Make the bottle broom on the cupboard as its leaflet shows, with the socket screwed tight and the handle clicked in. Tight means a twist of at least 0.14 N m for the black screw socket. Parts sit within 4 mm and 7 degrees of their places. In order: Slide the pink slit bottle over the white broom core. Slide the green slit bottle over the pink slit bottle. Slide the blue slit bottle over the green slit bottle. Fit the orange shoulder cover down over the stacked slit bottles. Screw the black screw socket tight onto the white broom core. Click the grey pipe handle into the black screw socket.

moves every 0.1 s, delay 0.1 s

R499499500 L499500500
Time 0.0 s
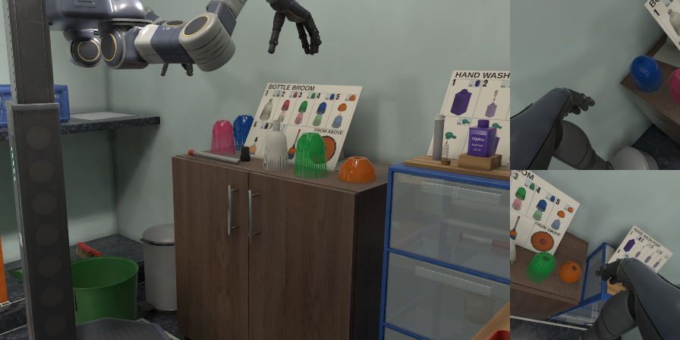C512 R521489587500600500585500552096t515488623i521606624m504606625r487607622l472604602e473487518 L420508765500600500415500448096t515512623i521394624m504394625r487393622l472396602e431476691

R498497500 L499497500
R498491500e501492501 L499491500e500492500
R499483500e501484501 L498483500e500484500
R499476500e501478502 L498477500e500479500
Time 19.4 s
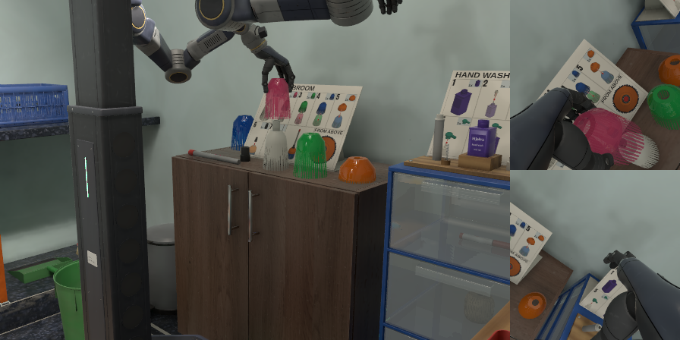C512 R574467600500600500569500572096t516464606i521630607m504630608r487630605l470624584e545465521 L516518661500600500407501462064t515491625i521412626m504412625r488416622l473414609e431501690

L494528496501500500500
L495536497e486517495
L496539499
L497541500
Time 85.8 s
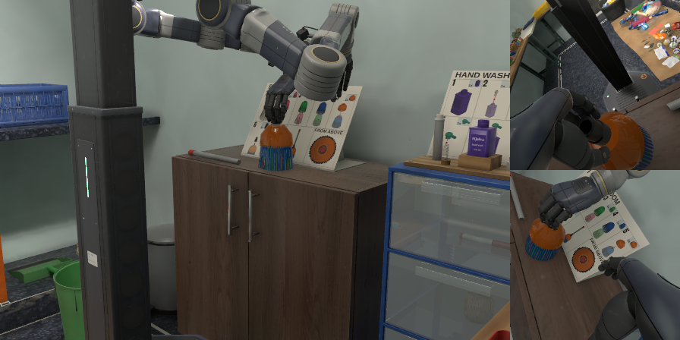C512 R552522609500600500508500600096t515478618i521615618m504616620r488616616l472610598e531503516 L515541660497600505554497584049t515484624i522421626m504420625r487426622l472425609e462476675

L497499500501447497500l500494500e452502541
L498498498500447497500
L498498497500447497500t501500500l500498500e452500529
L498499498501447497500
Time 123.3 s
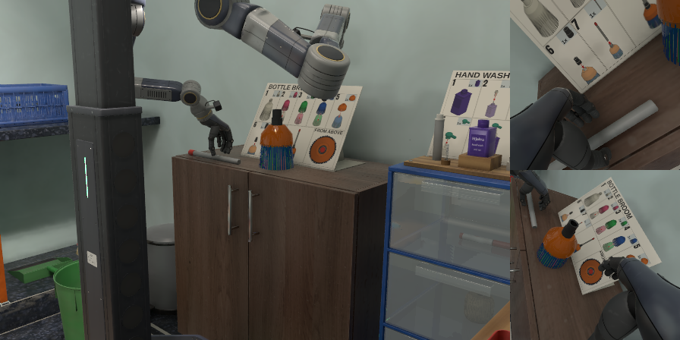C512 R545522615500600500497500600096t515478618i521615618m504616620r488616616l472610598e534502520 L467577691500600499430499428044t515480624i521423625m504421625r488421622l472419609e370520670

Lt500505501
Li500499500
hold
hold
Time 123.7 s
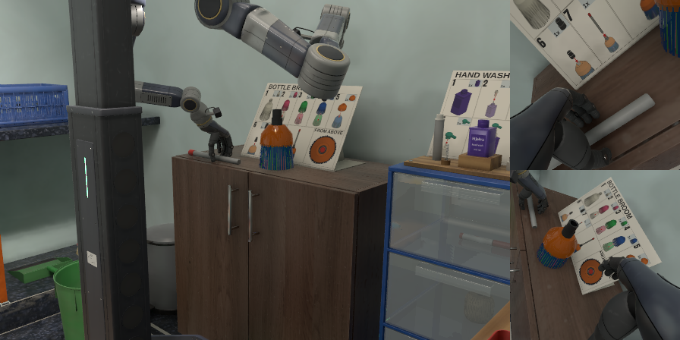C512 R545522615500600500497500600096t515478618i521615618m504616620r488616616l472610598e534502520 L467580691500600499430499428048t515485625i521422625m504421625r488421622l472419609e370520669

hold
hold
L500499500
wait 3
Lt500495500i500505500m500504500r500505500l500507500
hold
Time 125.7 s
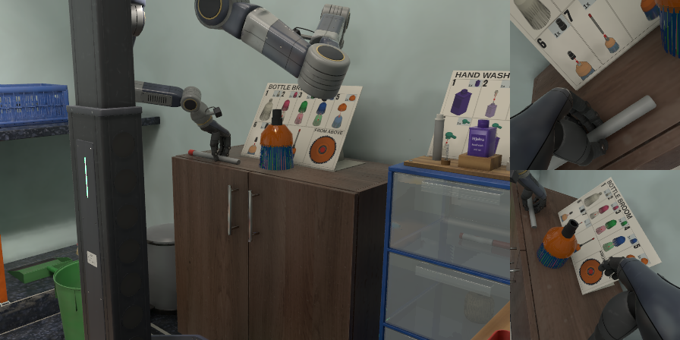C512 R545522615500600500497500600096t515478618i521615618m504616620r488616616l472610598e534502520 L467580691500600499430499428017t515472625i521440626m504439625r487440622l472441609e370520670

Li500500499m500505500l500504500
Lt500493499i500503500m500500499r500501499l500502500
Lt501485496i500508498m500502498r500502499
Lt502477493i500511496m500504497r500503499
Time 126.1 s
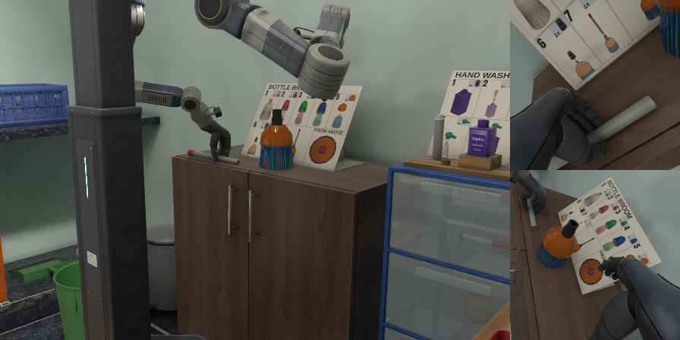C512 R545522615500600500497500600096t515478618i521615618m504616620r488616616l472610598e534502520 L467580691500600499430499428016t515472625i521441626m504441625r487441622l472444609e370520670

L499491499501500500500t502477492i499512495m500506497
L500476498502500500500e500494508
L505464494506503501500i499513496r501503499
L511460486513508502500i500514495m501506498
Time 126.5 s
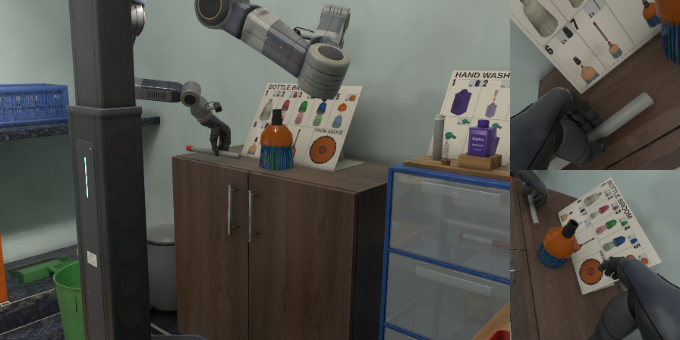C512 R545522615500600500497500600096t515478618i521615618m504616620r488616616l472610598e534502520 L468571690499600504429502430014t516469624i520440626m504441625r487441621l472444609e370519672

L516461480520512503500t501479493
L518464476523514504500
L519466475523514504500
L519468476523514504500
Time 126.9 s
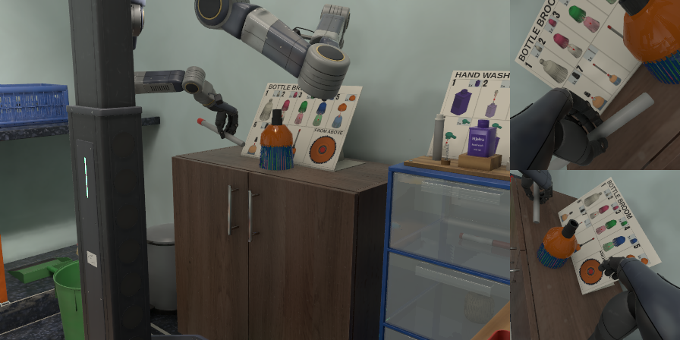C512 R545522615500600500497500600096t515478618i521615618m504616620r488616616l472610598e534502520 L476554682498593535416518448014t516470624i522441626m504441625r488441622l472444609e381520677

L518468477523514504500
L517468477523514504500e540498513
L517468477524514504500
L517469477524514504500
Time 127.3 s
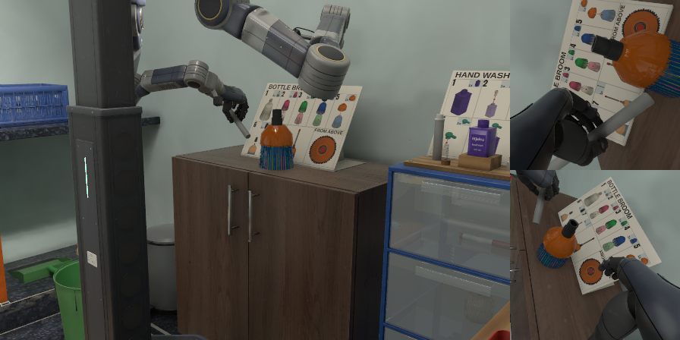C512 R545522615500600500497500600096t515478618i521615618m504616620r488616616l472610598e534502520 L484540673504575566407526475014t516470624i522441626m504441625r488441622l472444609e398519682

L517469477523514504500
L517469478523514504500
L518469480524514504500
L520470483524514504500
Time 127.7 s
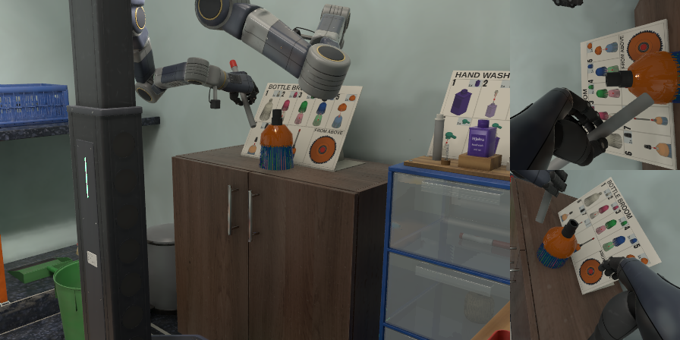C512 R545522615500600500497500600096t515478618i521615618m504616620r488616616l472610598e534502520 L493525665516548586403524505014t516470624i522441626m504441625r488441622l472444609e415516685

L523470487523514504500e532476510
L526470491523514504500e528471512
L530469495523514504500e524468513
L531469498523514504500
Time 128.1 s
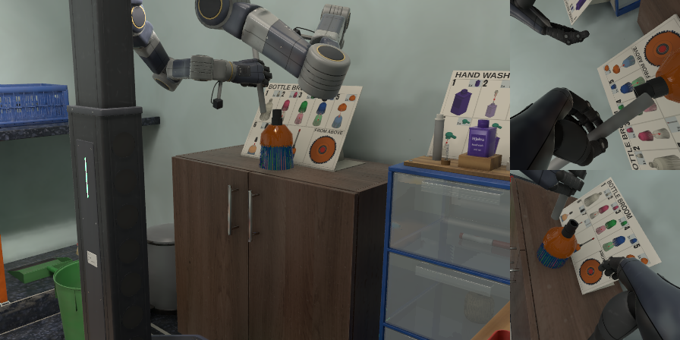C512 R545522615500600500497500600096t515478618i521615618m504616620r488616616l472610598e534502520 L504513661531522593405513529014t516470624i522441626m504441625r488441622l472444609e425507688

L526480500519512503500
L516499501512508502500
L507508501505504501500
L501505500
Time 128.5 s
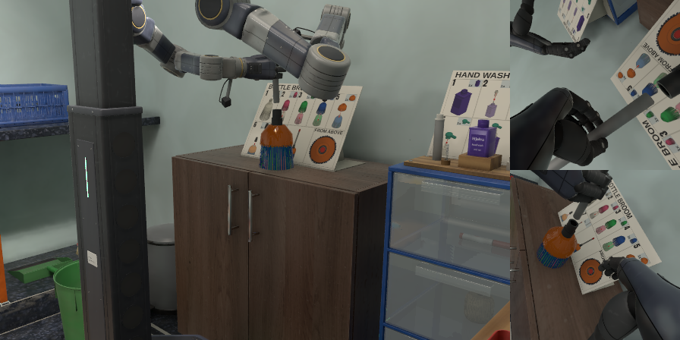C512 R545522615500600500497500600096t515478618i521615618m504616620r488616616l472610598e534502520 L515507661544501590410500544014t516470624i522441626m504441625r488441622l472444609e430496692

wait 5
L498499500
Lt500479493
hold
hold
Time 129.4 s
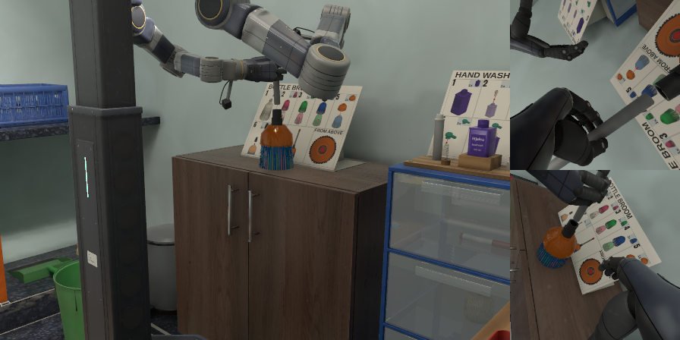C512 R545522615500600500497500600096t515478618i521615618m504616620r488616616l472610598e534502520 L515507661544501590410500544014t516470624i522441626m504441625r488441622l472444609e430496693

L500505500502500502500
L502509500502500505500
L501508500501500504500
L500505500
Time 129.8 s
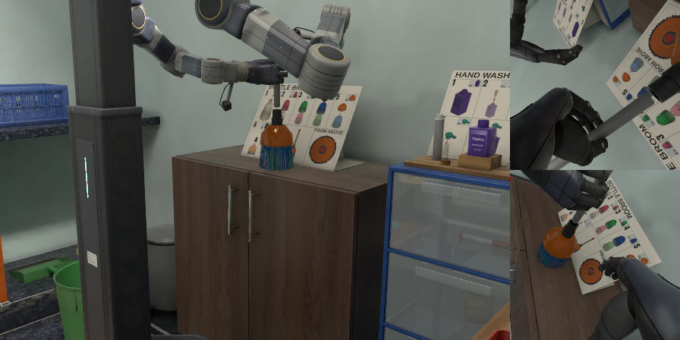C512 R545522615500600500497500600096t515478618i521615618m504616620r488616616l472610598e534502520 L516510661544501590410495544014t516470624i522441626m504441625r488441622l472444609e431497692

L499504500
L498504500
L498504500
L498504500
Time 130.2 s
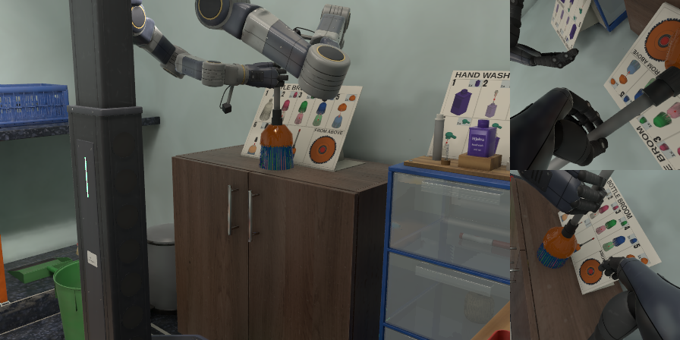C512 R545522615500600500497500600096t515478618i521615618m504616620r488616616l472610598e534502520 L516512661544501590411495544014t516470624i522441626m504441625r488441622l472444609e431497692

hold
hold
hold
L499505500t501469488i498520492m500509496r500504498
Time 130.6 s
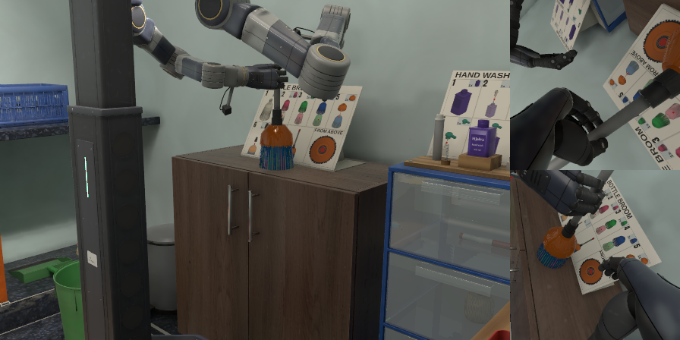C512 R545522615500600500497500600096t515478618i521615618m504616620r488616616l472610598e534502520 L516513661544501590411495544014t516470624i522441626m504441625r488441622l472444609e430498692

L499510500t502462482i498525489m500511495r500505498
L498512500t503461481i499525488e501501499
L498512500t503460481i499526488m501512495l500502500
L499511500
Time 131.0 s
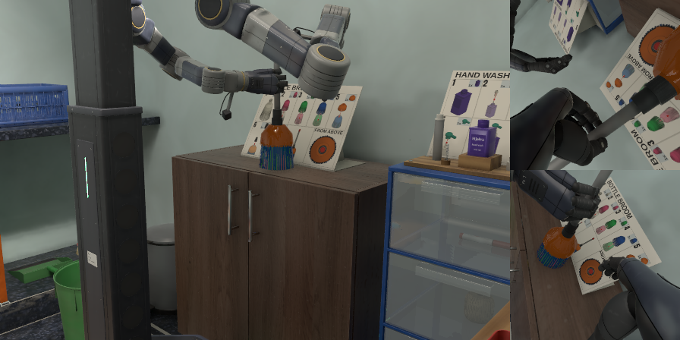C512 R545522615500600500497500600096t515478618i521615618m504616620r488616616l472610598e534502520 L516517661544501590410495544013t516469624i519441626m504441625r487442621l472444609e431499691

L499512500
L498517500
L497520500t506459479i498524489
L497518500
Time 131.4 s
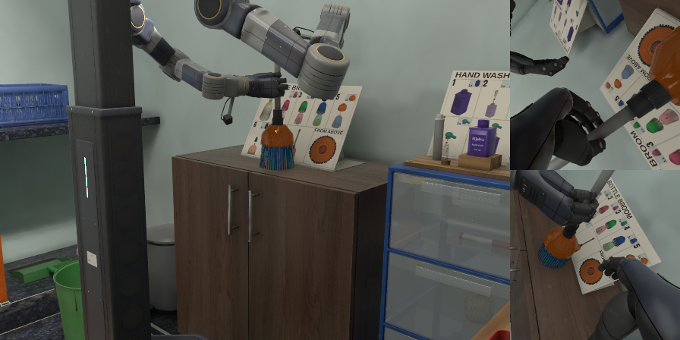C512 R545522614500600500497500600096t515478618i521615618m504616620r488616616l472610598e534502520 L516519661544499590410497544013t511469624i522441626m504441626r487441621l472446609e430500691

hold
L497514500
hold
L497513500t509469488i502520492m500509496r501504499
L497509500t503489497i501506498m500503499r500501500
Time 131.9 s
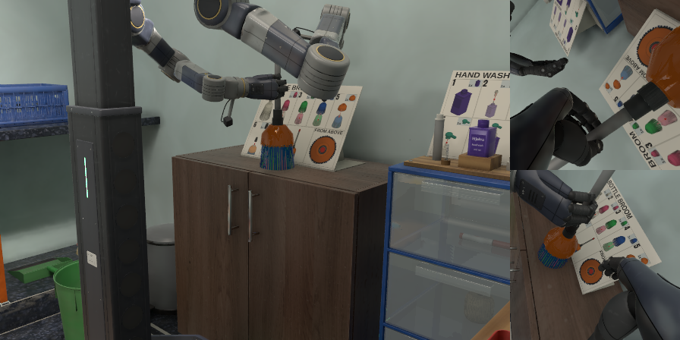C512 R545522615500600500497500600096t515478618i521615618m504616620r488616616l472610598e534502520 L516520661544499590410497544013t508469624i518441626m504441626r487441622l472446609e430500690

L497505500499500503500t500501500i500499500m500499500r500499500l500499500
L498502500t501502500i499498500m501498500r500498500l500497500
L498498500t502503500i499497500m501497500r500497500l500496500
Lt501503500i499497500m500496500r500496500l500495500
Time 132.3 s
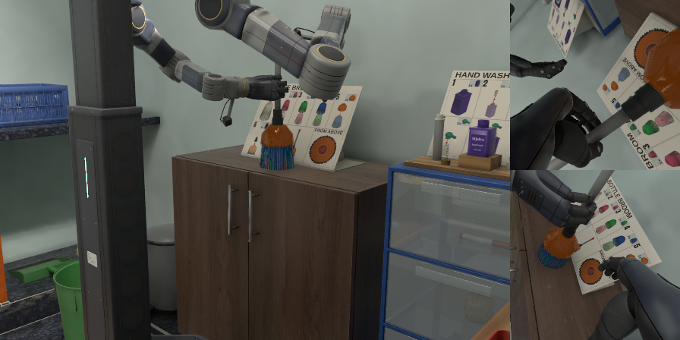C512 R545522615500600500497500600096t515478618i521615618m504616620r488616616l472610598e534502520 L516521661545501590411495544018t507471624i517438626m504438626r487439622l472444609e430500691

L497497499t504509500i501490499m500490499r500490500l498485500
Lt505515500i502484499m500485499r501487500l500477501
L498499498t505514500i502483499r500483500l500482501
L492499487t504509500i503489500m500489500l500486500
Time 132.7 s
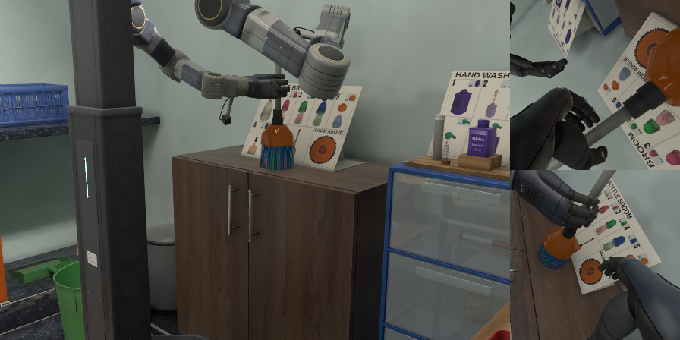C512 R545522615500600500497500600096t515478618i521615618m504616620r488616616l472610598e534502520 L515520660544501590411495544047t512485624i519422625m504424625r488425622l471422610e430500691

L485499473l501493499
L481499463e516515483
L480499461e518516479
L481500464e516516478
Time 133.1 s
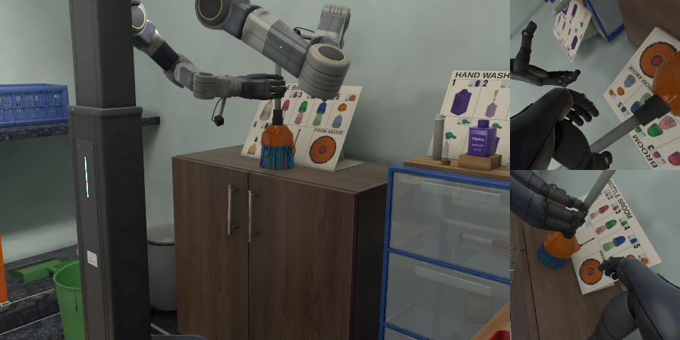C512 R545522615500600500497500600096t515478618i521615618m504616620r488616616l472610598e534502520 L508520646545501589411495545056t515489624i521418625m504418625r487418622l472415609e436506683

L484500471
L490499484
L496499495
hold
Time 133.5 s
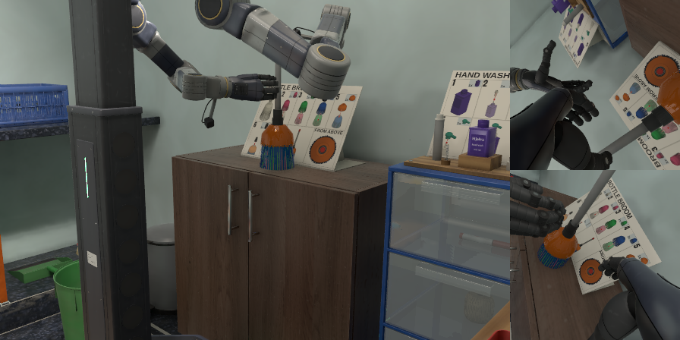C512 R545522615500600500497500600096t515478618i521615618m504616620r488616616l472610598e534502520 L504520638545501590411495544056t515489624i521418625m504418625r487418622l472415609e440510678

hold
hold
hold
hold
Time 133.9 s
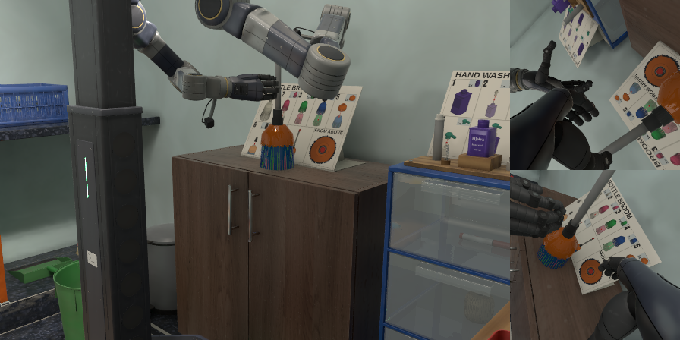C512 R545522615500600500497500600096t515478618i521615618m504616620r488616616l472610598e534502520 L504520638544501590411495544056t515489624i521418625m504418625r487418622l472415609e440510678

hold
hold
hold
hold
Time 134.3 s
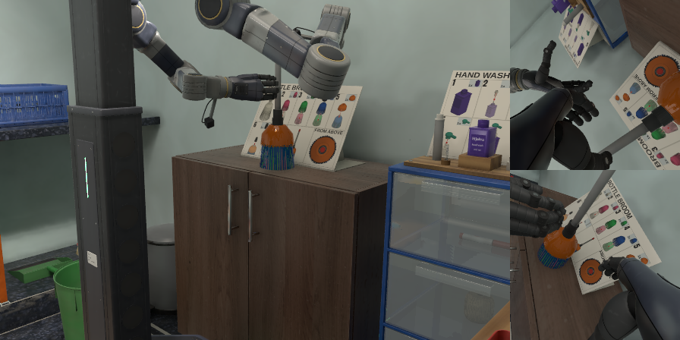C512 R545522615500600500497500600096t515478618i521615618m504616620r488616616l472610598e534502520 L504520638544501590411495544056t515489624i521418625m504418625r487418622l472415609e440510678

done
